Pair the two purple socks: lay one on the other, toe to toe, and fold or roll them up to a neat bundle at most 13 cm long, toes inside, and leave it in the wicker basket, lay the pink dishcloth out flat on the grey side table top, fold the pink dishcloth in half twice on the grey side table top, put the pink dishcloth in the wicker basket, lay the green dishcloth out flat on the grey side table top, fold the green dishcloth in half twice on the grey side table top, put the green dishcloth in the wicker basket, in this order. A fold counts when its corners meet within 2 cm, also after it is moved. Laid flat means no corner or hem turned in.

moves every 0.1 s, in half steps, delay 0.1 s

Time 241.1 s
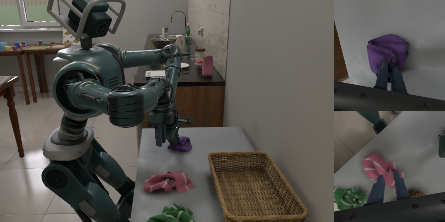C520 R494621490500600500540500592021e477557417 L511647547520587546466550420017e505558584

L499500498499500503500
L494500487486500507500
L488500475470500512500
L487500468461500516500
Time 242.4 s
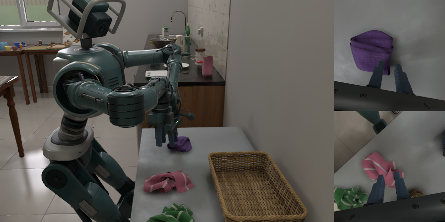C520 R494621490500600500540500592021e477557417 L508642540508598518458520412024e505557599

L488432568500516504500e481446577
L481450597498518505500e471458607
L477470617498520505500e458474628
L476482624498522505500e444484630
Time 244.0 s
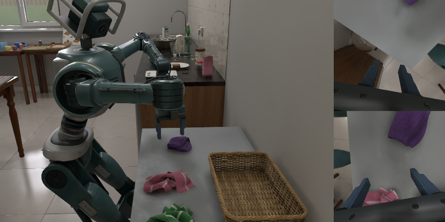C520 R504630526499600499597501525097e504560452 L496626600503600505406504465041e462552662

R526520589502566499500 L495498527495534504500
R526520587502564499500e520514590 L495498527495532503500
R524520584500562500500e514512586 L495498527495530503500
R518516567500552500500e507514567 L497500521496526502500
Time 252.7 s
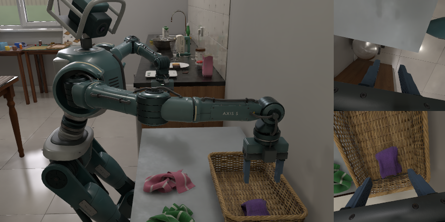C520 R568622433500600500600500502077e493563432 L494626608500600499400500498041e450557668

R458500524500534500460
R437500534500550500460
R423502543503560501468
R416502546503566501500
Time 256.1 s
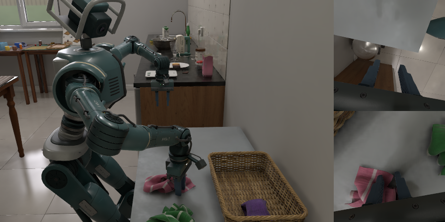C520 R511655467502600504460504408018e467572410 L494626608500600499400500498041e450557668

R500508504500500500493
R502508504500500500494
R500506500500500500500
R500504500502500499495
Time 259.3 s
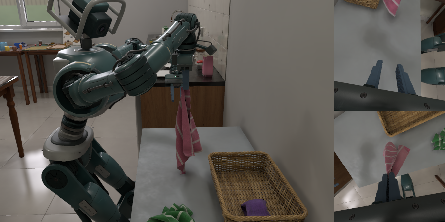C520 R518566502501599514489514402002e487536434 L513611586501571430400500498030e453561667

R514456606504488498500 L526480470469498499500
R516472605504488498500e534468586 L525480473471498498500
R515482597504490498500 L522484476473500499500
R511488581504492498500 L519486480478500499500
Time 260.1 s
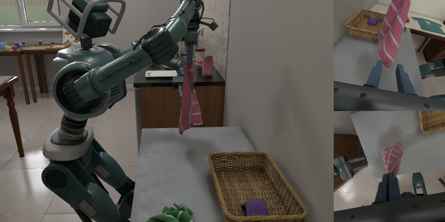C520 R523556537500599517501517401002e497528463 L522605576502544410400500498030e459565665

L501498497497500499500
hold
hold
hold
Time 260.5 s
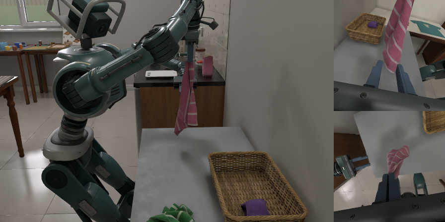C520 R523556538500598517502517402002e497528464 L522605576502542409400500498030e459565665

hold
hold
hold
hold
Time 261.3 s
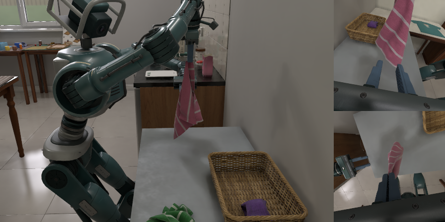C520 R523556538500598517502517402002e497528464 L522605576502542409400500498030e459565665

hold
hold
hold
hold
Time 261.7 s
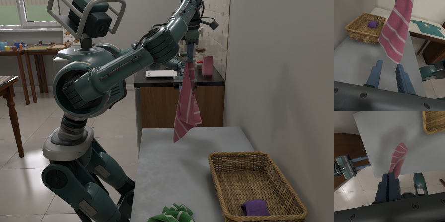C520 R523556538500598517502517402002e497528464 L522605576502542409400500498030e459565665

hold
hold
hold
hold
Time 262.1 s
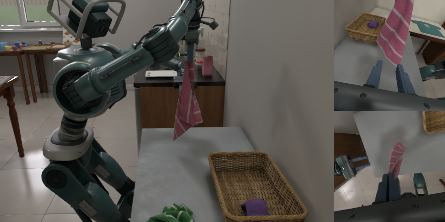C520 R523556538500598517502517402002e497528464 L522605576502542409400500498030e459565665

hold
hold
hold
hold
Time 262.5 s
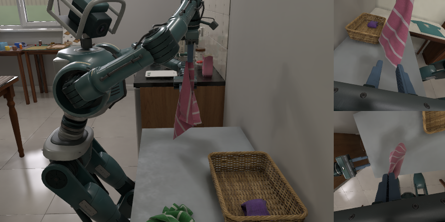C520 R523556538500598517502517402002e497528464 L522605576502542409400500498030e459565665

hold
hold
hold
hold
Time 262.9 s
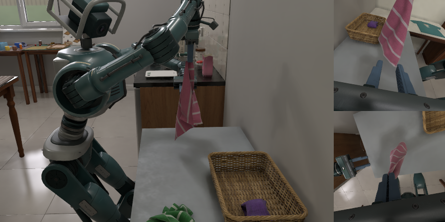C520 R523556538500598517502517402002e497528464 L522605576502542409400500498030e459565665

hold
hold
hold
hold
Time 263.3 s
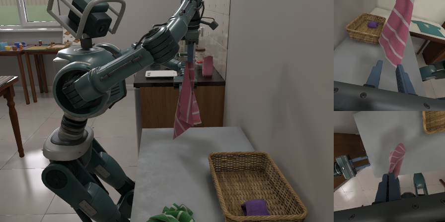C520 R523556538500598517502517402002e497528464 L522605576502542409400500498030e459565665

hold
hold
hold
hold
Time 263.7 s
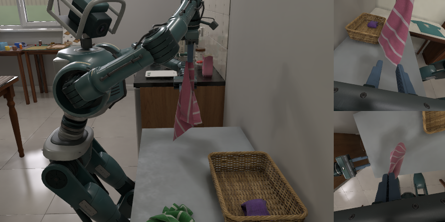C520 R523556538500598517502517402002e497528464 L522605576502542409400500498030e459565665

hold
hold
hold
hold
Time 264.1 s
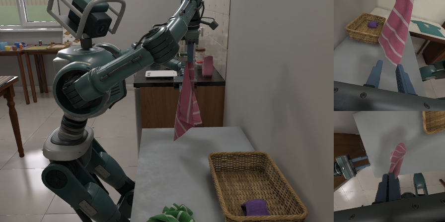C520 R523556538500598517502517402002e497528464 L522605576502542409400500498030e459565665

hold
hold
hold
hold
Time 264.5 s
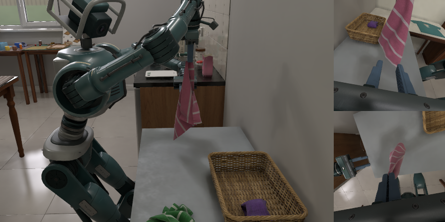C520 R523556538500598517502517402002e497528464 L522605576502542409400500498030e459565665

hold
hold
hold
hold
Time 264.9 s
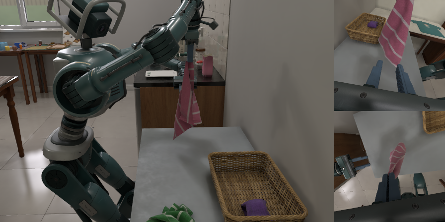C520 R523556538500598517502517402002e497528464 L522605576502542409400500498030e459565665

hold
hold
hold
hold
hold
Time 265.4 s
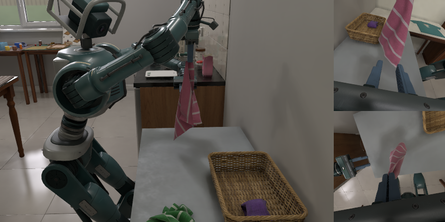C520 R523556538500598517502517402002e497528464 L522605576502542409400500498030e459565665

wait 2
R500500500499516503500 L497492495
R500500500501532506500 L498482490498500501500
R498500501502546508500e500498500 L496474486e498508501
R500500500501554511500e490484498 L495470485496500500500e498512501
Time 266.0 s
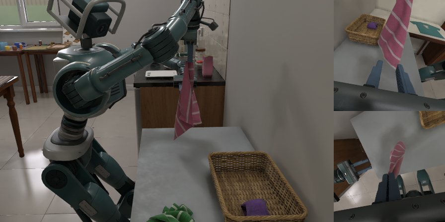C520 R523556538500598518481517403002e497528463 L522602574502541409400500498030e459566665

R500500500501556511500 L494468483496500500500e497508499
R500498500501558511500e492492497 L496466482496500500500e502502499
R500500500501560511500e493486499 L496466482496500500500
R500500500499560512500 L496468482496500500500
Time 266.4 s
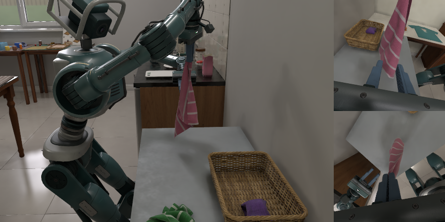C520 R523556539500598518441514420002e495524463 L521595570502538408400500498030e459566665

R500500500499560512500 L496468482496500500500
R500500500501558511500e496494500 L496468482e504506498
R500500500500554509500e489486501 L497470484496500500500
R500500500500550509500 L495474485
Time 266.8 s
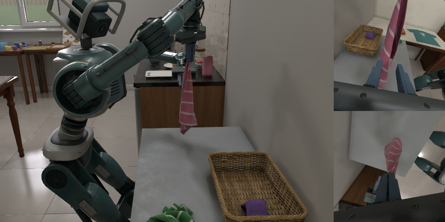C520 R523556538500598517413508452002e493521463 L520588567502536407400500498030e460567665

R500498500501540506500 L495478489
R500500500500528504500 L498484490498500501500
R500500500499514503500 L500492496
hold
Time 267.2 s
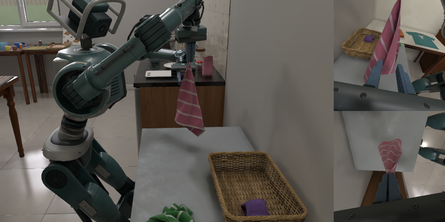C520 R523556539500599517404505472002e492520463 L519584565502534406400500498030e461566664

hold
L500500500
hold
hold
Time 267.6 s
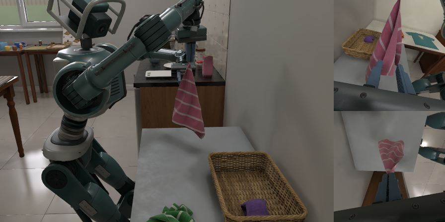C520 R523556539500599517404505472002e492520464 L519584565502534406400500498030e460566664

hold
hold
hold
hold
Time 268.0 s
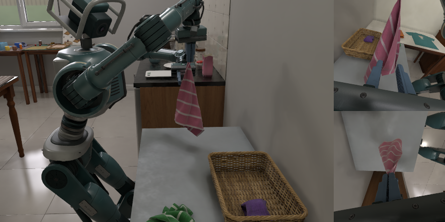C520 R523556539500599517404505472002e492520464 L519584565502534406400500498030e460566664

hold
hold
hold
hold
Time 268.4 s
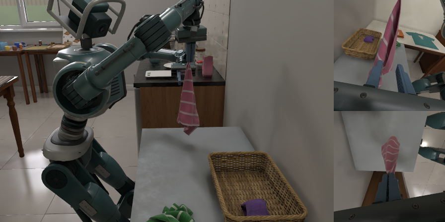C520 R523556539500599517404505472002e492520464 L519584565502534406400500498030e460566664

hold
hold
hold
hold
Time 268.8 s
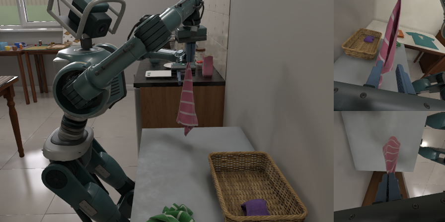C520 R523556539500599517404505472002e492520464 L519584565502534406400500498030e460566664

hold
hold
hold
hold
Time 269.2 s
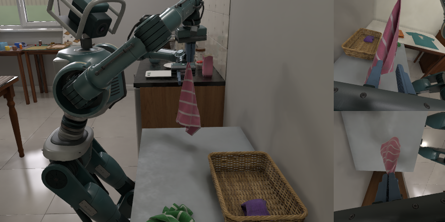C520 R523556539500599517404505472002e492520464 L519584565502534406400500498030e460566664

hold
hold
hold
hold
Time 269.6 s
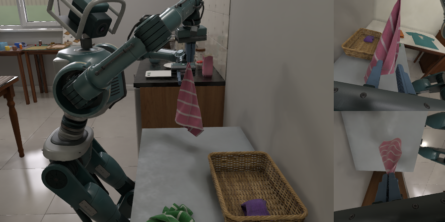C520 R523556539500599517404505472002e492520464 L519584565502534406400500498030e460566664

hold
hold
hold
hold
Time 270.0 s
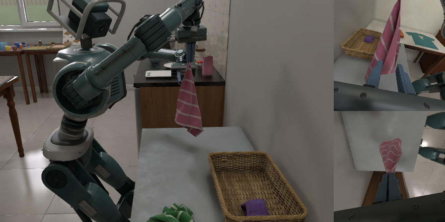C520 R523556539500599517404505472002e492520464 L519584565502534406400500498030e460566664

hold
hold
hold
hold
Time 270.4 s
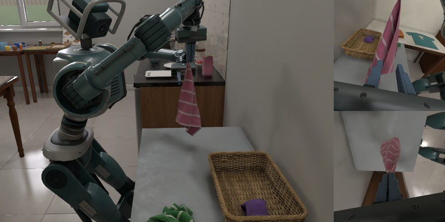C520 R523556539500599517404505472002e492520464 L519584565502534406400500498030e460566664

hold
hold
hold
hold
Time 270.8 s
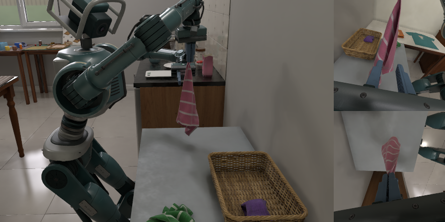C520 R523556539500599517404505472002e492520464 L519584565502534406400500498030e460566664

hold
L498500496
L495496480
Re499500498 L494492463497500499500e518508492
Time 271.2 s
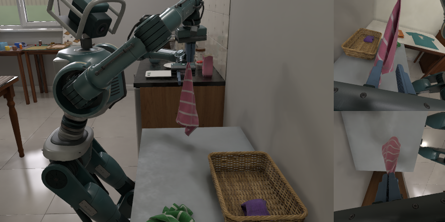C520 R523556539500599517404505472002e492520464 L519584563502534406400500498030e461566664

L493492452e526510485
L492494451
L494494450498500501500
L496496449e533510480
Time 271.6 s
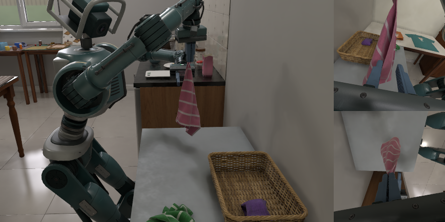C520 R523556539500599517404505472002e492520463 L518583552502533406400500498030e467567661

L498500448497500499500
L500502449497500499500
L501504455
L500504462
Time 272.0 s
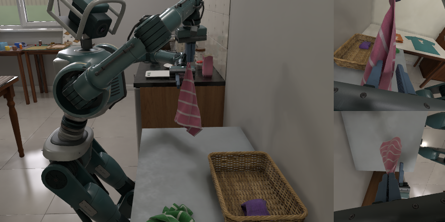C520 R523556539500599517404505472002e492520464 L518583542502531405400500498030e475569656

L501502478
hold
hold
hold
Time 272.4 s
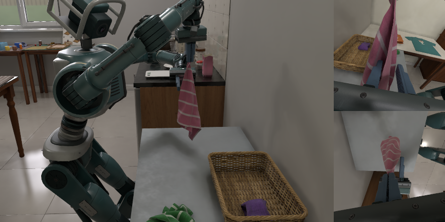C520 R523556539500599517404505472002e492520464 L518583539502531405400500498030e477569655

hold
L498500501498500501500
hold
L500500500
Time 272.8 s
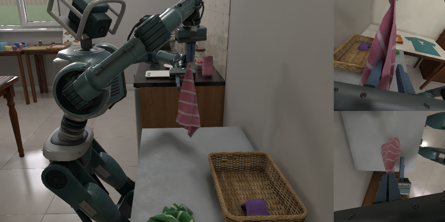C520 R523556539500599517404505472002e492520464 L518583539502531405400500498030e476569655

hold
hold
hold
hold
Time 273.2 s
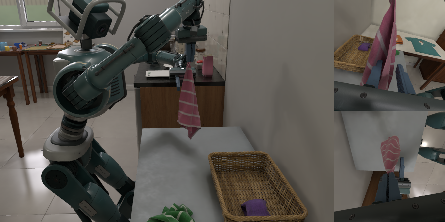C520 R523556539500599517404505472002e492520464 L518583539502531405400500498030e476569655

hold
hold
hold
hold
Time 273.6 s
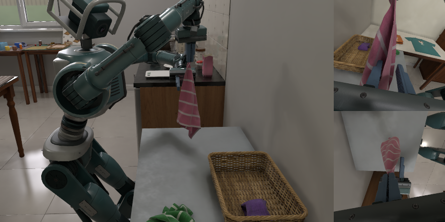C520 R523556539500599517404505472002e492520464 L518583539502531405400500498030e476569655

hold
hold
hold
hold
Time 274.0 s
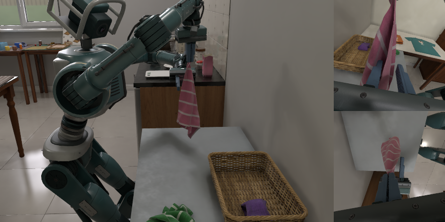C520 R523556539500599517404505472002e492520464 L518583539502531405400500498030e476569655

hold
hold
hold
hold
hold
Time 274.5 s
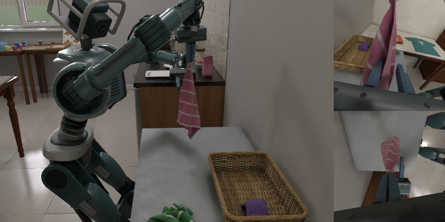C520 R523556539500599517404505472002e492520464 L518583539502531405400500498030e476569655

hold
hold
hold
hold
hold
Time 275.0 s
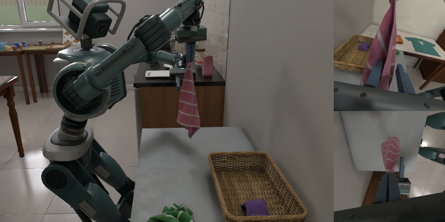C520 R523556539500599517404505472002e492520464 L518583539502531405400500498030e476569655

hold
hold
L500500500500500500477
hold
L500502500
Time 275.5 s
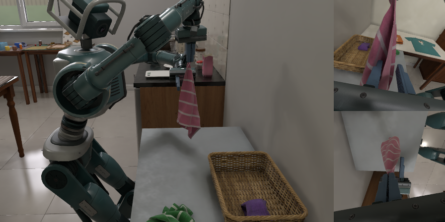C520 R523556539500599517404505472002e492520464 L518583539502531405400500498025e476569655

hold
hold
hold
L500502500502500499500
